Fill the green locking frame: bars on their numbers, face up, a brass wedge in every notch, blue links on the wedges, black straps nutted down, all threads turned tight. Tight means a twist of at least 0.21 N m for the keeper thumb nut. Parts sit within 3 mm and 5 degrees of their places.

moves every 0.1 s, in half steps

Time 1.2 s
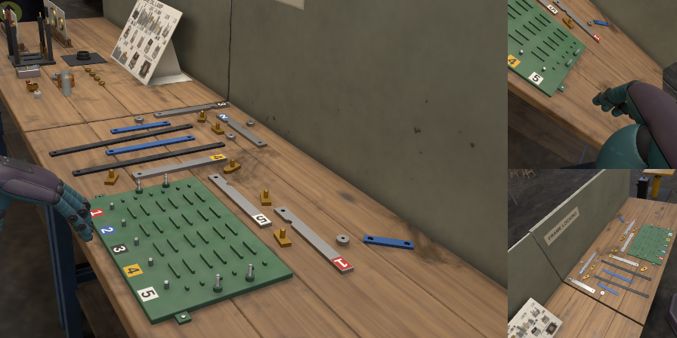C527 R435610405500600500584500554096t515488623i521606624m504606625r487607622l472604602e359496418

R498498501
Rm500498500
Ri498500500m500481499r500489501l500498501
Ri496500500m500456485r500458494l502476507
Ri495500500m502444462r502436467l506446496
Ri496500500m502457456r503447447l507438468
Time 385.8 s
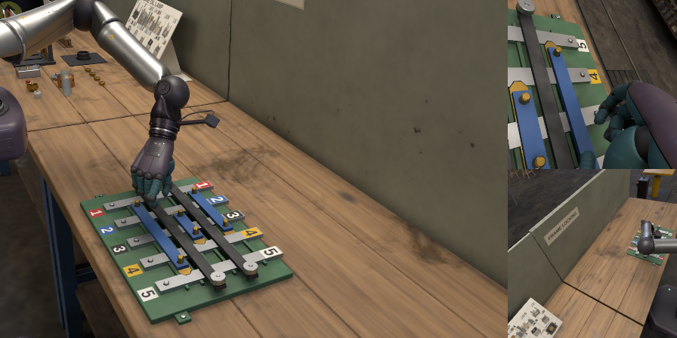C527 R462656506500600500476500403020t517523606i517571608m506544574r490540566l478539559e405573591

B497439500
B497446500
B497454501
B498465501
B499478500
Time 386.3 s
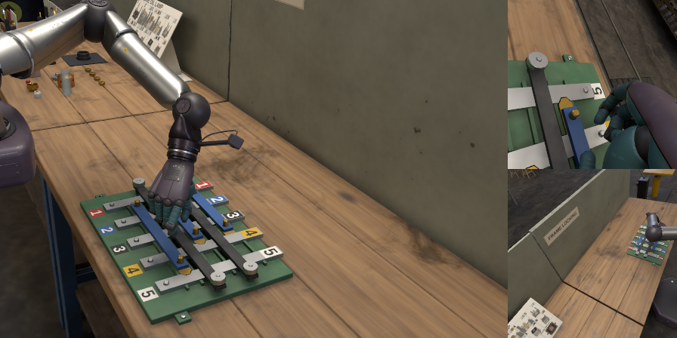C527 R474656483500600500476500403020t517523606i517571608m506544574r490540566l478539559e417573568

B499490500
hold
hold
hold
hold
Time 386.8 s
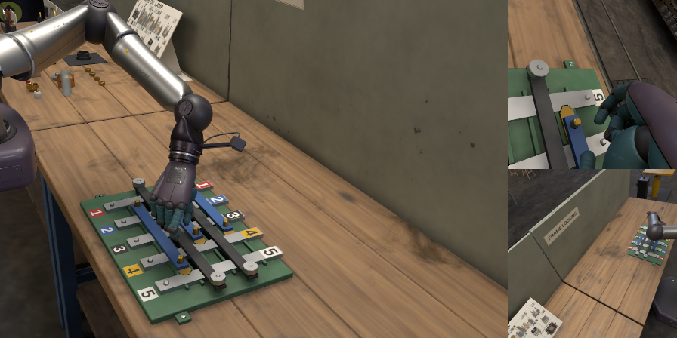C527 R475656481500600500476500403020t517523606i517571608m506544574r490540566l478539559e418573565

hold
R501494494500494500500
R504490492500488500500
R511490483500476500500
R518496476500462500500t500498500i500502500
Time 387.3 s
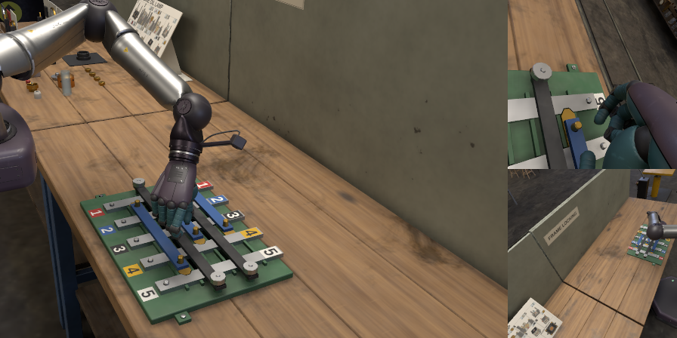C527 R476654480500600500482500402020t517523606i517571608m506544574r490540566l478539559e418572565

R526500466500446500500
R533500459502430499500t500498500
R538500451502420499500
R541500449502414499500
R538500451499420498500
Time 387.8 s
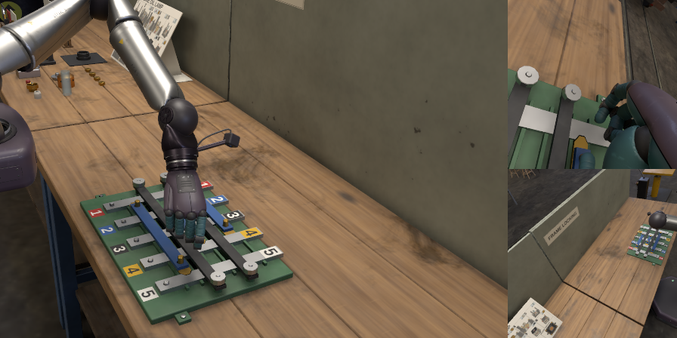C527 R482655472499600501530502405023t517521606i517573608m506544574r490540566l478539559e426555555

R532500458499430498500
R527498461499438498500
R527498465499440498500
R532500465501438497500e536414271
R534506468501438497500e527450296
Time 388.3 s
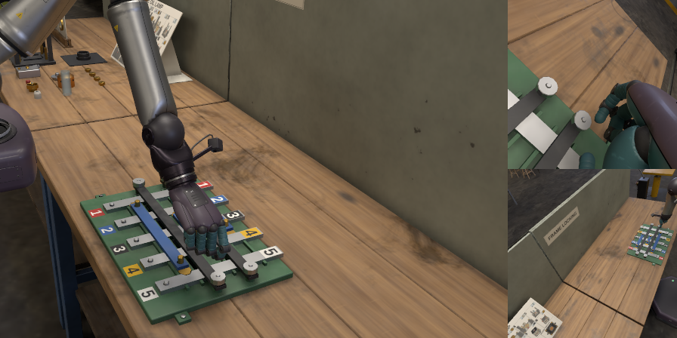C527 R488656464498600500570501429023t517521606i517573608m506544574r490540566l478539559e439527513

R534520471502442496500e526484320
R527530475502450496500
R518532481502462496500
R510526486502474499500
R504516492502486499500
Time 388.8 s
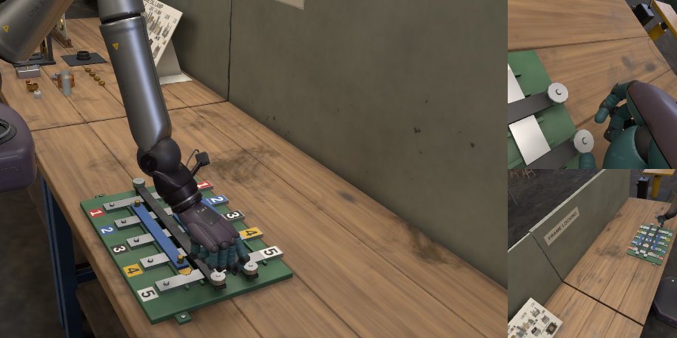C527 R494661459500600500590500456023t517521606i517573608m506544574r490540566l478539559e443526484

hold
hold
hold
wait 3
R496500501
R494500502
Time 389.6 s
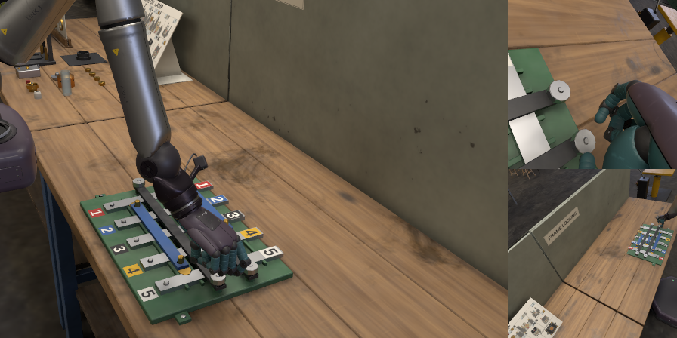C527 R494662458500600500591500459023t517521606i517573608m506544574r490540566l478539559e444527481

hold
hold
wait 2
R499508498
R499520496
R501530494
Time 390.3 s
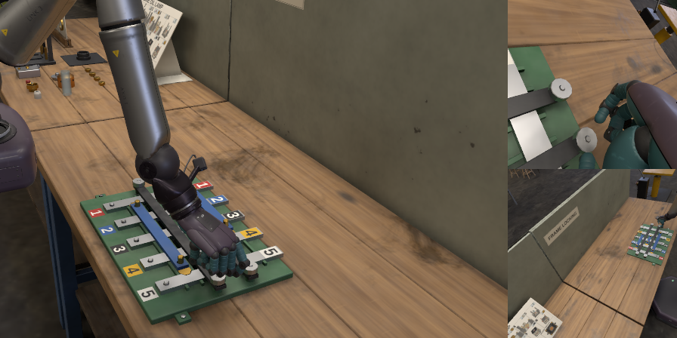C527 R494663458500600500591500459023t517521606i517573608m506544574r490540566l478539559e445528481

R501530494
R501520494
hold
hold
Rt500505500i500494500
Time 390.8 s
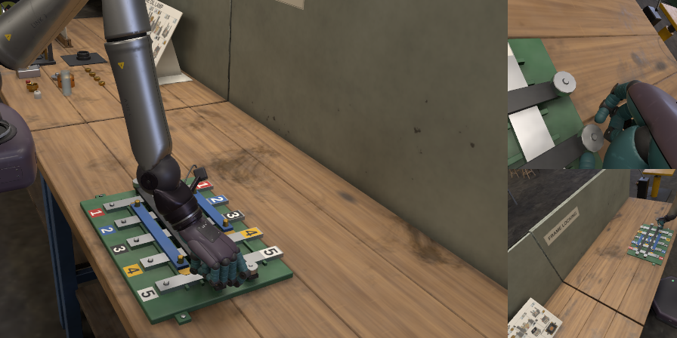C527 R494667457500600500591500459023t517521606i517573608m506544574r490540566l478539559e447531479

R498500501
hold
Rt500499500i501494500
Rt500497500i501495500
Rt500498500i500499500
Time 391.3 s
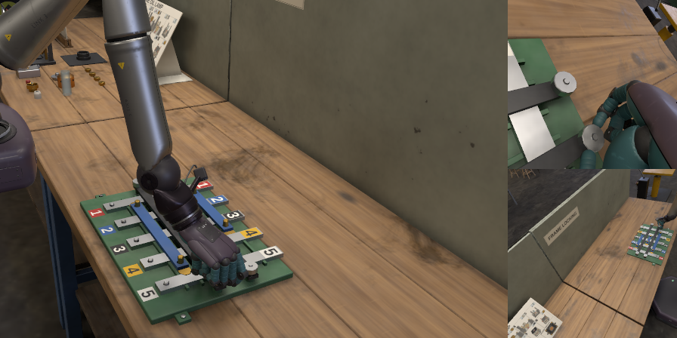C527 R494667457500600500591500459017t516523607i518565609m506544574r490540566l478539559e448531479

Rt501506498i501494496m500500499r500500499
Rt501514496i502488493m500500497r500500497l501500497
R497498499500502500500t501514495i502487493
R497498499500514500500i502486494m500500497r500500497
R497498499500526500500t501513496m500500497r500500497l501500498
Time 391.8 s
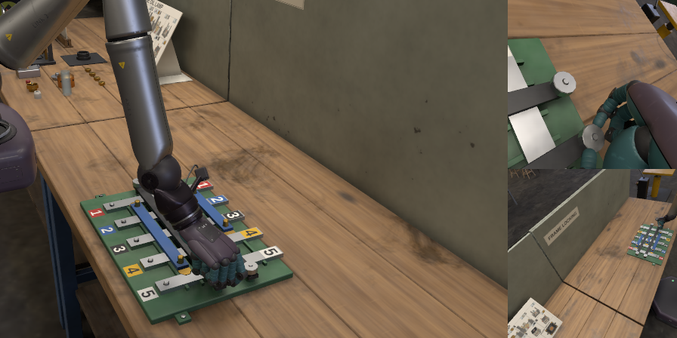C527 R494667457500600500589500455014t516526606i517565608m506544570r490540562l479539556e448531480

R497498499500536500500t502515494i503484492m500500497l501500498
R496500498500540500500t503516493i504482491m500500497r500500497l500500498
R496500498500534500500t504518492i504481489m500500497r500500497l500500498
R498500501498526501500m500500497l500500498
R501500502498518501500m500500497r500501498l500501498
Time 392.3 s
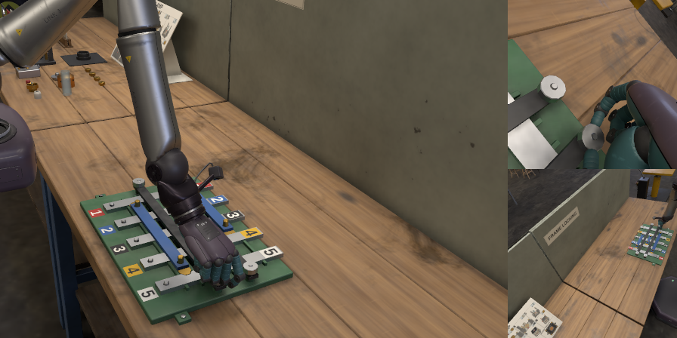C527 R494667457500600500577501436013t513526607i519565608m506544566r490540559l479539553e449533494

R499500498498516501500t506517492m500500497r500501498
R498500497499516498500
R499500498499516498500
R499500498500514500500t507518492m500501499r499501499l500501499
R499500498500514500500
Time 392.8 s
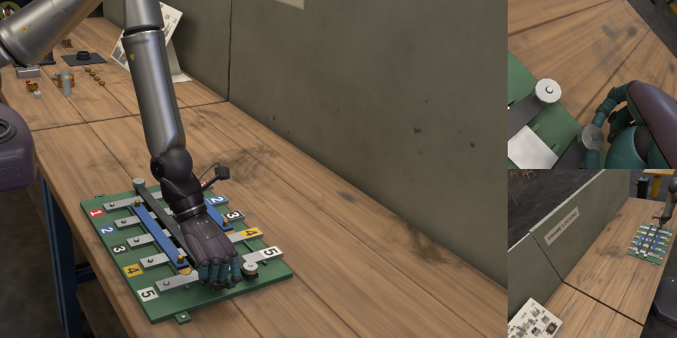C527 R494667457500600500570501429013t512526607i518565608m507545563r490541557l478541552e449535502

R499500498500496500500
Rt509518491i503482490r500502499
hold
hold
hold
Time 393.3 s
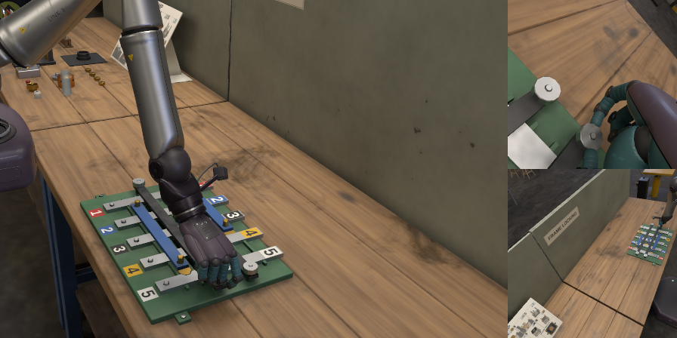C527 R494667457500600500572501431014t514526607i520565608m506545563r490543556l478541551e449535500

R502500503499512498500
R502500503499522498500
R502500503499530498500
R502500503500534500500
R502500503500536500500t510518491i501481489
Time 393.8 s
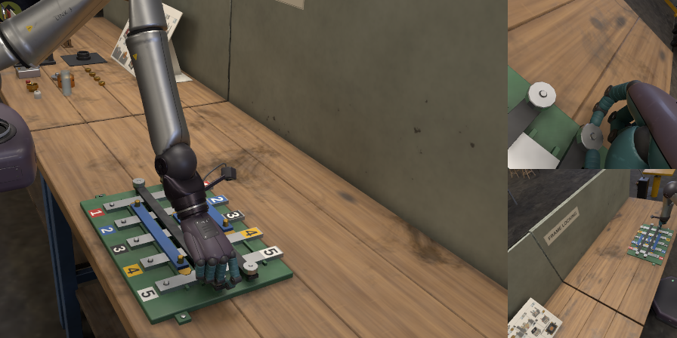C527 R494667457500600500562500422013t512527607i521565608m506545563r490543556l478541551e449539512

R499500498500500500500
hold
Ri504483491
hold
hold
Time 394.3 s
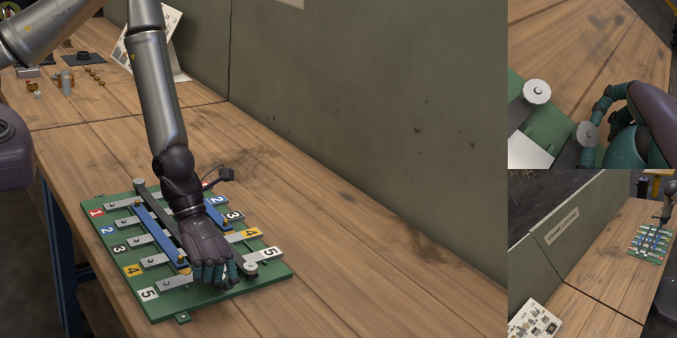C527 R492667456500600500562500422014t518526607i523565609m506545563r490543556l478541551e449538510

R507500507500502500500t505518491i500481489
R512500511500510500500
R516500513500520500500
R516500513499528498500t507518491i503483491
R516500513499530498500
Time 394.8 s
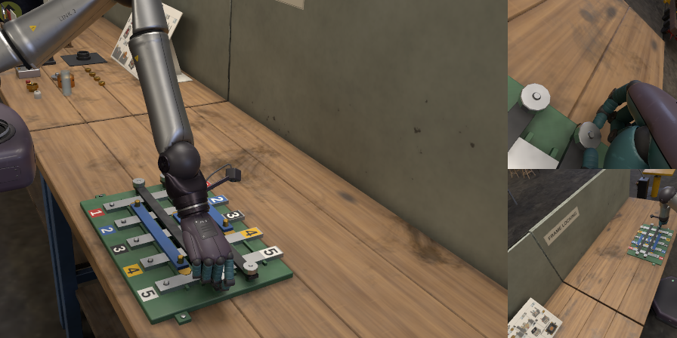C527 R493667457499600500553500415013t514527607i517564608m506545563r490543556l478541551e449543521

R515498512499526498500t504517492i504482490
R514500510501520497500
R513498508502514499500
R513500508502512499500
R513500508500510500500
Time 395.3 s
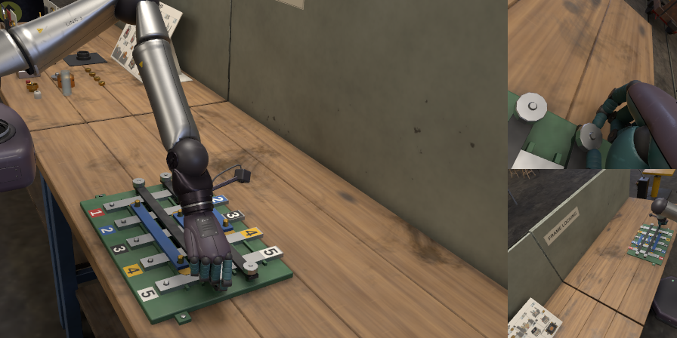C527 R493667457500600501541501409012t510528607i517564608m506545563r490543556l478541551e446555536

R513500508499512498500
R513500508499518498500
R512500507499522498500
R512498507500518500500
hold
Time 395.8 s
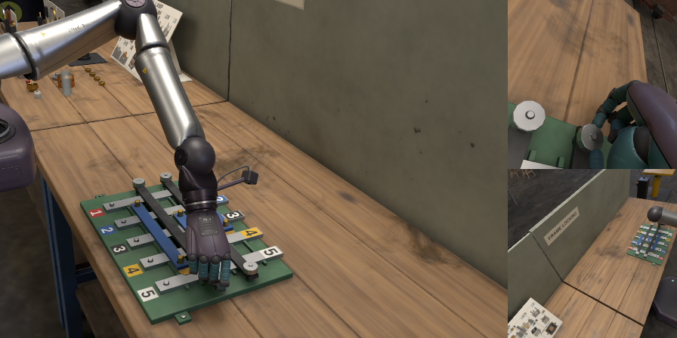C527 R493667458500600500530500404012t508528607i518564608m506545563r490543556l478541551e443565544

hold
hold
Rt512516491
hold
R500500500500500500500
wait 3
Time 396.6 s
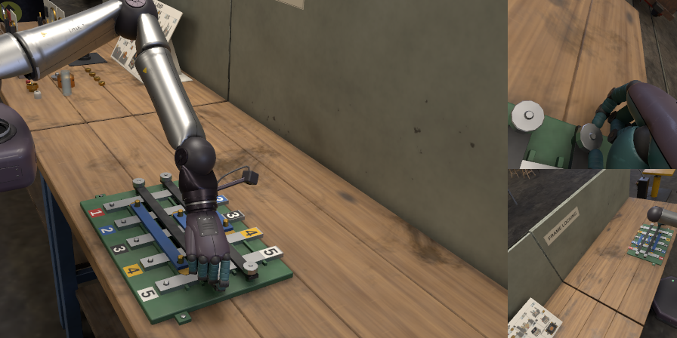C527 R493667458500600501529501404011t509528607i518564608m506545563r490543556l478541551e443565544

R499500498500500500500
hold
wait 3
Rt506509497i501490496
Rt499500500i500499500
Rt500498500i500502500
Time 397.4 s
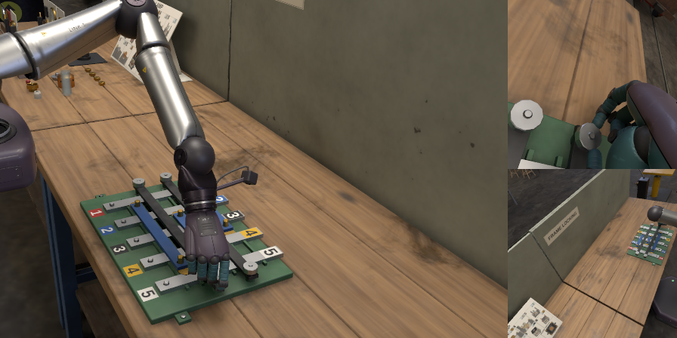C527 R493667457500600501530501405012t509528607i518564609m506545563r490543556l478541551e444564543

Rt499495500i500504500
Rt501492501i499508500m500499503r500499502l500499501
Rt505492501i499508499m500499507r500497503l501497503
Rt506497499i499504499m500499508r500498506l501498505
Rt505501499m500499507r500499504l500499503
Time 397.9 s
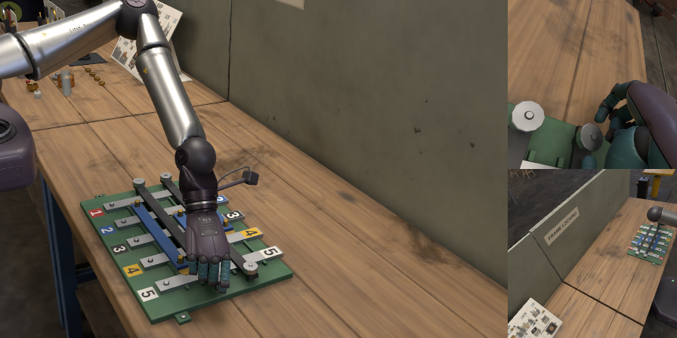C527 R493667457500600501529501404024t514520607i517573608m506544570r490540560l479539555e443565543

Rt503502499m500500505r500500503l500500502
Rr500501504l500501503
Rm500500502
Rr500500502
Rr500500502l500500502
Rr500499501
hold
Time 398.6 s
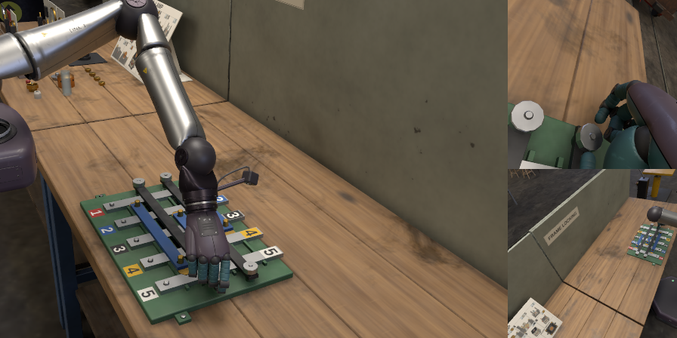C527 R493667457500600501529501404022t516521607i517572608m506543574r490541565l478540559e443565543

hold
R500498500500502500500
R502498499499502498500
hold
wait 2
R505500504
